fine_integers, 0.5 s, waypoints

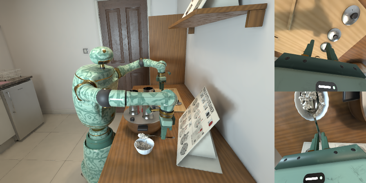R 618 -354 913, -11 0 -99, -25 97 2, 10. L 528 284 949, 0 0 -100, 48 -88 0, 40. Base. Camera 694 -1002 1388, -28 90 -33, 96 28 -6
61813,-35440,91270,3805,-30057,-164,956,52822,28420,94865,30428,7690,-53,4020,0,0,0

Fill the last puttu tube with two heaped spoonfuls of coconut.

61802,-35379,91768,3816,-30137,-106,0,52823,28459,94845,30403,7697,-86,4020,9,79,0
